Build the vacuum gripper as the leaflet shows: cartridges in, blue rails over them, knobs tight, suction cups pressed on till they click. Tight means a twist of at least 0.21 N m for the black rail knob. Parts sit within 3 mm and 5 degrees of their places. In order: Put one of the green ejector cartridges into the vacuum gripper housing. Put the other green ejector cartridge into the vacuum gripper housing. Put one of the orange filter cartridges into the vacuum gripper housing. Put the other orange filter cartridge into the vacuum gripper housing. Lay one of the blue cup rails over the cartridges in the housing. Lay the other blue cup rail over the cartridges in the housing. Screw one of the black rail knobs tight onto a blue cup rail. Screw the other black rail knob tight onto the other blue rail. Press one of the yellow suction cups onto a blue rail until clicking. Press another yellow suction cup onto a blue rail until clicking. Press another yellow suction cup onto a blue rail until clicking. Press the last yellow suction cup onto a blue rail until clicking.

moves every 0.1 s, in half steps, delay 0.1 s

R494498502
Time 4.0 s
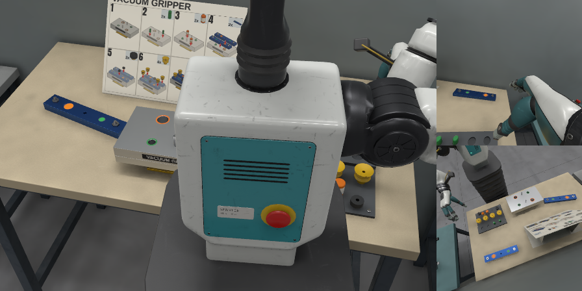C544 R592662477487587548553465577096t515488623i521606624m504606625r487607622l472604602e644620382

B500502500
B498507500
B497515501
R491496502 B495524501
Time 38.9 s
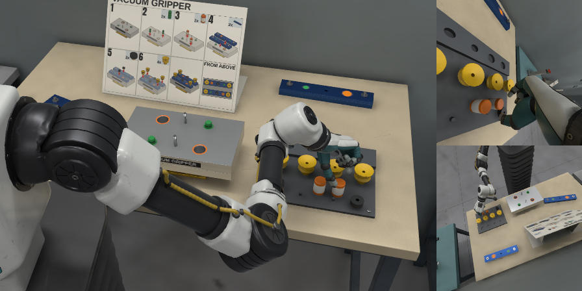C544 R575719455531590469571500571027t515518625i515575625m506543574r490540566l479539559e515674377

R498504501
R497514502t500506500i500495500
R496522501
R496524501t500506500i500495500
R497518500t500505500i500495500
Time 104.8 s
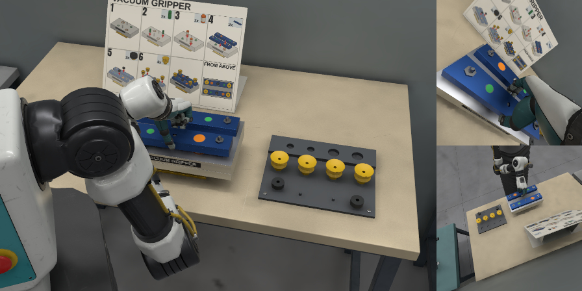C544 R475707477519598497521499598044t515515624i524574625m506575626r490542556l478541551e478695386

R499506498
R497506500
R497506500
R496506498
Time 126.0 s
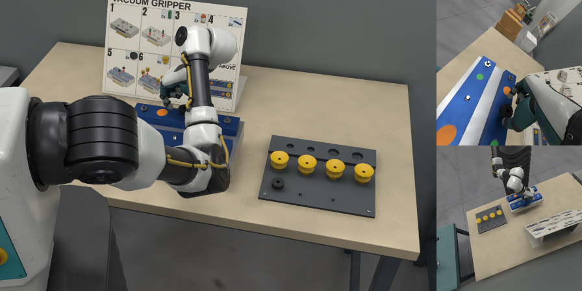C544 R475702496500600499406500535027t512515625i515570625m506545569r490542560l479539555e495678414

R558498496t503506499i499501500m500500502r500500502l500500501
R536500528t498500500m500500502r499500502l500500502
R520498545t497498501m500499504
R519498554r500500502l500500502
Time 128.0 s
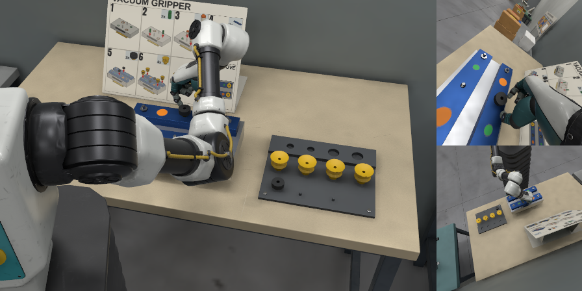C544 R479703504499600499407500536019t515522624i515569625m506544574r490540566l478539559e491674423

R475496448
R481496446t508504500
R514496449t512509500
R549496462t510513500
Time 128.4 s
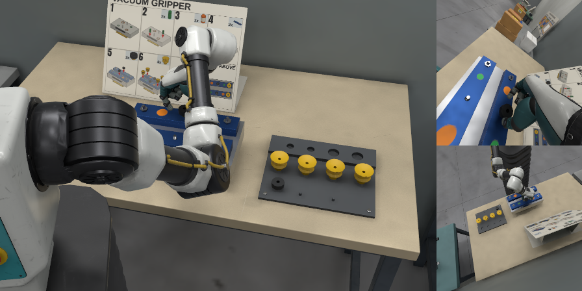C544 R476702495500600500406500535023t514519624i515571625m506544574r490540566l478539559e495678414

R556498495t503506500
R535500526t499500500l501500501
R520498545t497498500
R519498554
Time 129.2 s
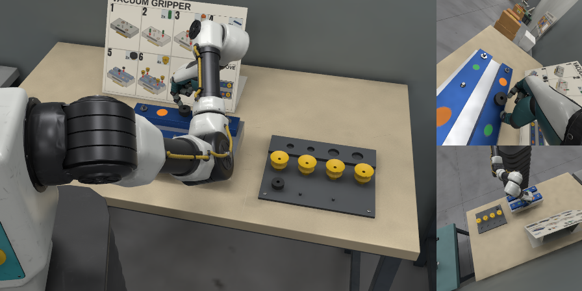C544 R479703504499600499407500536019t515523624i515570625m506544574r490540566l479539560e491674423

R475496448i500502500
R481496446t508503500
R512496450t512509500
R548496461t511513499
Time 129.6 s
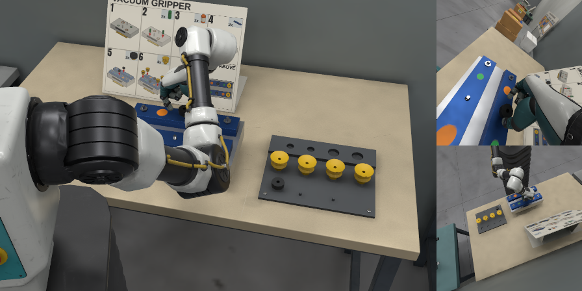C544 R475702496500600500406500535027t512515625i515571625m506544574r490540566l479539560e495678414

R556498495t504506500
R536498528t499500500
R521498547t497498500
R519498554t497498500
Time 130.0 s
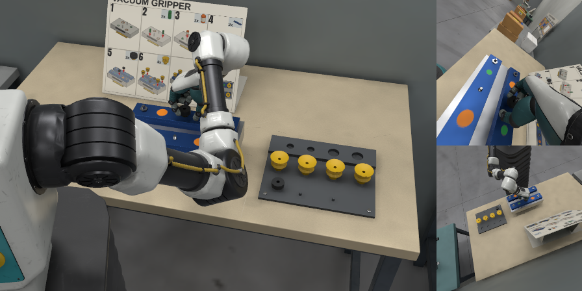C544 R482702495499600499406499535022t517524624i517578626m506544574r490540566l479539560e499674416

R487500548i499489499
R446498534i500489499
R437496500i500496499
R457492467i500501500
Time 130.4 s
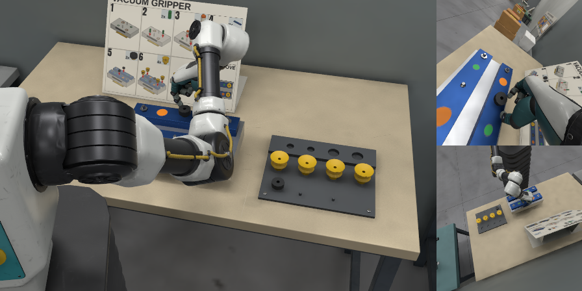C544 R479703504499600499407500536019t515522624i515570625m506544574r490540566l479539560e491674423

R475496448
R481496446t508504501
R512496450t513509500
R549496462t511513499
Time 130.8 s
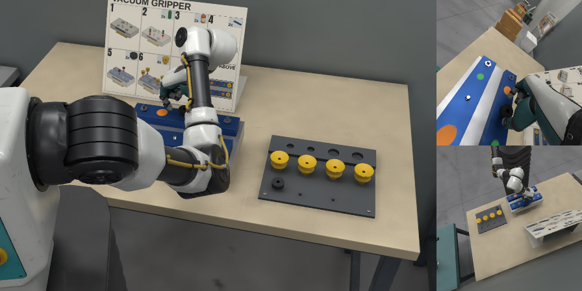C544 R476702495500600500406500535024t514519625i515571625m506544574r490540566l479539560e495678414

R556498495t504506499
R536500528t499500500
R520498545t497498500
R517498552
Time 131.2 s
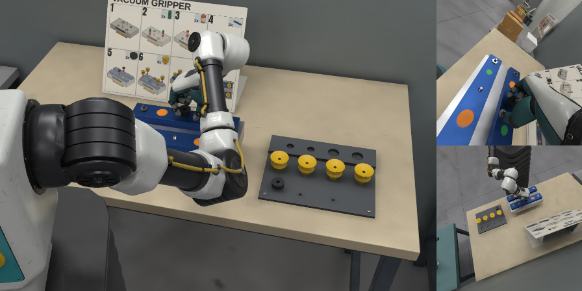C544 R482702495499600499406499535022t517524624i517578626m506544574r490540566l479539560e499674416

R487500548t498499500i498489499
R447498536i500488499
R437496500i500495500
R457492467i500501500
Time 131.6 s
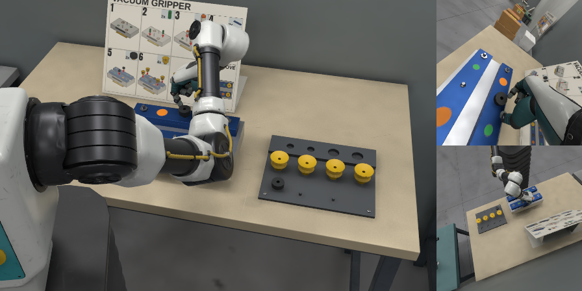C544 R479703504499600499407500536019t515522624i515569625m506544574r490540566l479539560e491674423

R475496448
R481496446t508504501
R512496450t513509501
R549496462t511513500
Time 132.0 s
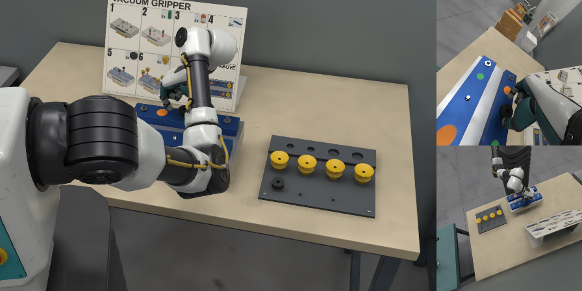C544 R475703496500600500406500535028t511515625i515571625m506544574r490540566l479539560e495678414

R556498495t504506499
R536500528t499500499
R521498547t497498500
R523498550
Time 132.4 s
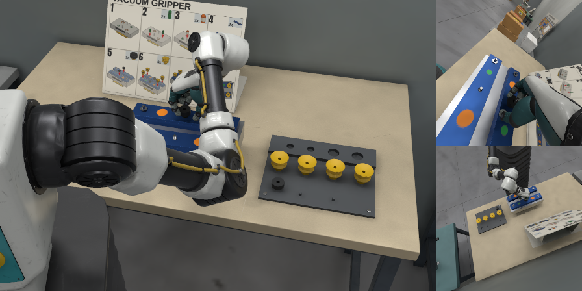C544 R482703496499600499406499535022t517524624i516579626m506544574r490540566l479539560e499674416

R521500534i499489499
R511498511i500488499
hold
Ri500499500
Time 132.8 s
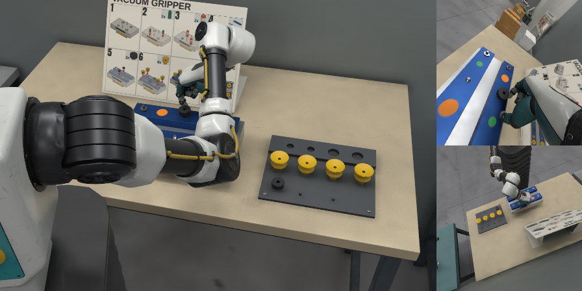C544 R486703502500600499407500536019t515522624i515570625m506544574r490540566l479539560e498672420

Ri500501500
Ri501501500
R490496500i501501500
R461496512
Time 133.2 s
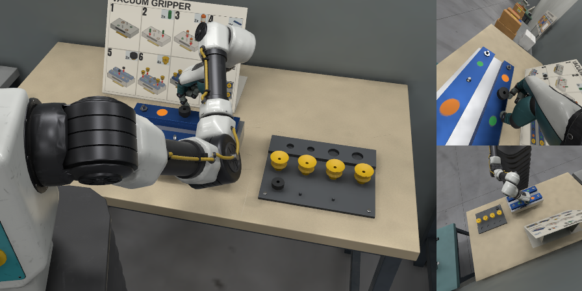C544 R486703501500600499407500536019t515522624i515570625m506544574r490540566l479539560e497672420

R433496518i500502500
R436496499503498500500i500501500
R461496472
R478496451
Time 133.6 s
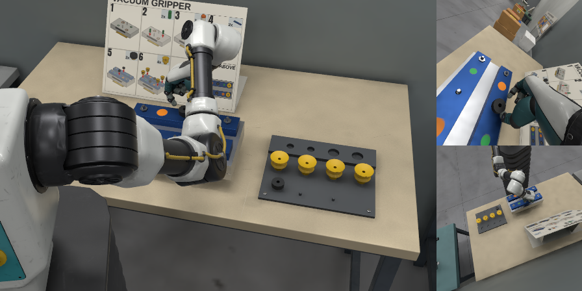C544 R477703503500600500406500535024t511518625i515572625m506544574r490540566l479539560e491675420

R483498445t508506500
R513498447t512510500
R548498461t511514499
R556496495t504506499
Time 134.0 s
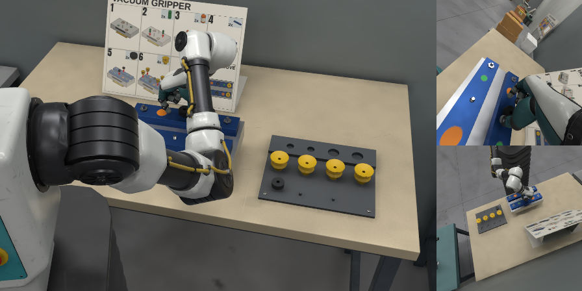C544 R477703494500600501406500535021t516521624i515572625m506544574r490540566l479539560e499677412

R536498528t499500500
R520498545t497498500i499499500
R517498552t497498501i498495500
R485498547i498489499
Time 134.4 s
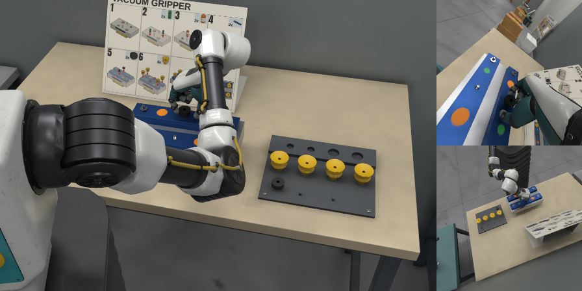C544 R483703498499600501406499534023t516524624i515580626m506544574r490540566l479539560e498673418

R447498533499502498500t499499500i500488499
R437496500i500496499
R458494469i500501500
R477494450
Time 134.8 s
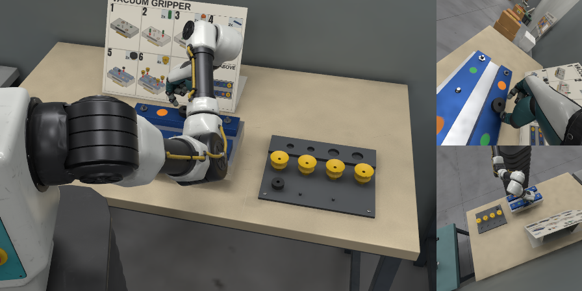C544 R477703503500600500406500535021t511520624i515569625m506544574r490540566l479539560e491675421

R483496445t508504500
R514496449t512509500
R548496461t511513500
R555498496t504506500
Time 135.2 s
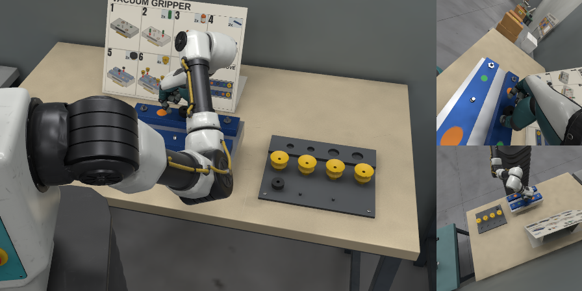C544 R477703494500600500406500535021t516521624i515571625m506544574r490540566l479539560e499677412

R535500529t499500500
R521498547t497498500
R520498553
R487500548i499490499
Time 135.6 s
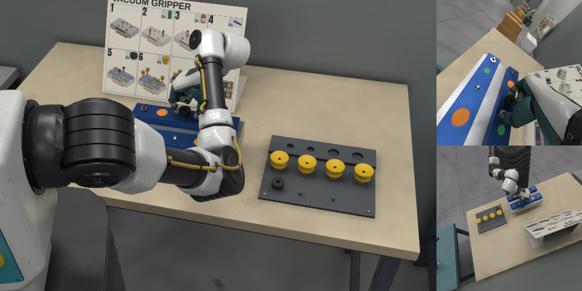C544 R483703498499600500406499535024t516523624i516581626m506544574r490540566l479539560e498673418

R448498535i500488499
R436496502i500496499
R457492467i499500500
R474494450i500502500
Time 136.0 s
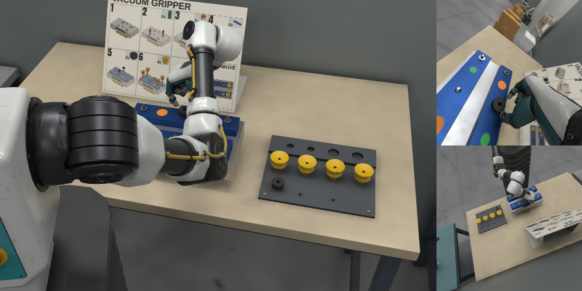C544 R477703503500600500407500535022t511519624i515569625m506544574r490540566l479539560e491675420

R481496446t508505500
R513498447t514508500
R547498456t518512500
R554496491t509508499
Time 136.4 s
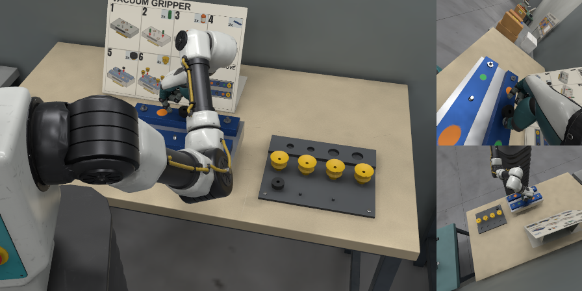C544 R477703494500600500406500535022t514521624i515571625m506544574r490540566l479539560e499677412

R535498526t500501500
R521498547t496498500
R518498557t496498501i497499500
R490498563
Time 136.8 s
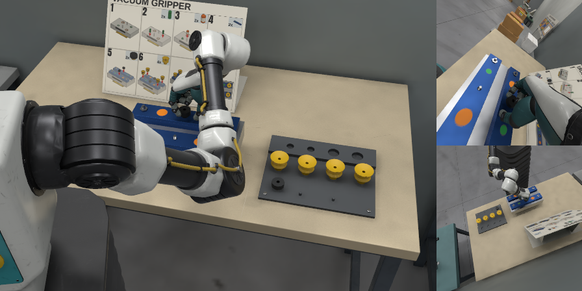C544 R483703495499600499406499533022t516523624i521576626m506544574r490540566l479539560e498674417

R455500557i493491499
R444502513i498492499
R458494472i500498500
R473492445i501500500
